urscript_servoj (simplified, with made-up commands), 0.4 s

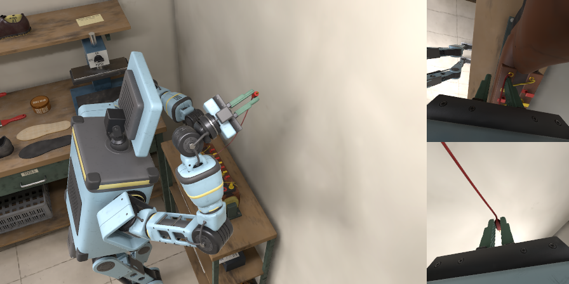R joints 139 46 -35 95 53 -78 64, 406 -333 909, 94 14 30, -29 78 55, 12. L joints 95 45 -83 115 82 -92 -21, 424 190 161, -1 0 -100, 100 0 -1, 30. Torso joints 473. Base. Camera -12 -1066 1617, 27 64 -73, 92 -38 0
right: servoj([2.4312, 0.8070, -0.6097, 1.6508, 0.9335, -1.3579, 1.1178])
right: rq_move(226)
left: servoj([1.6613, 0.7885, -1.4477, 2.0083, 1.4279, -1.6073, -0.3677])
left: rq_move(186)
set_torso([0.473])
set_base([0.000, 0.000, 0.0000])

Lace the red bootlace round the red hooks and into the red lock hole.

right: servoj([2.4307, 0.8066, -0.6100, 1.6507, 0.9333, -1.3580, 1.1200])
right: rq_move(255)
left: servoj([1.6960, 0.7703, -1.4216, 1.9593, 1.4660, -1.6408, -0.4007])
set_base([0.000, 0.000, 0.0001])
